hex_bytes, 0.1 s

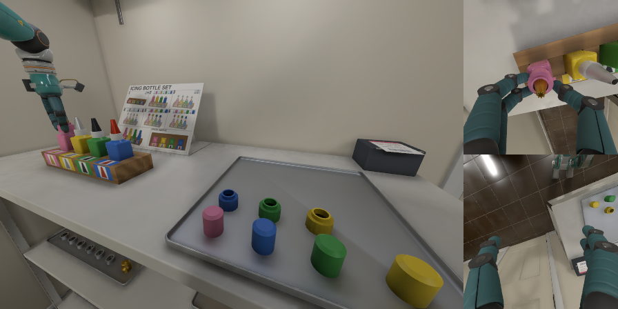R 429 -162 -66, 1 100 0, -78 0 63, 126, tips 0 -75 146, 12 74 147, -12 74 147. L -537 83 494, 1 100 1, 78 -1 -62, 31, tips 0 26 145, 12 -26 147, -12 -18 145. Base. Head 39 20. Camera 206, 0 34 94, 100 0 0

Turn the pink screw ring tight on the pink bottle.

8008008008008008000008008008008008008008008008007FB8018038047F77F4B198008178018007EF8008007D0806800800800800800
